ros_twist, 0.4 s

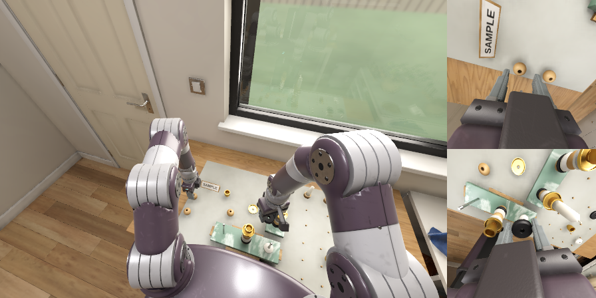R 337 -45 220, 0 -2 -100, 59 -81 1, 43. L 406 317 80, -1 -1 -100, -99 -12 1, 51. Base. Camera 18 26 902, 64 22 -74, 32 -95 0

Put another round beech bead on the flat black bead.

right_twist: {linear: {x: -0.048, y: 0.232, z: 0.003}, angular: {x: 0.01, y: 0.00, z: 0.34}}
right_gripper: {position: 0.033}
left_twist: {linear: {x: 0.000, y: 0.002, z: 0.000}, angular: {x: 0.00, y: 0.00, z: 0.01}}
left_gripper: {position: 0.051}
cmd_vel: {linear: {x: 0.000, y: 0.000}, angular: {z: 0.000}}
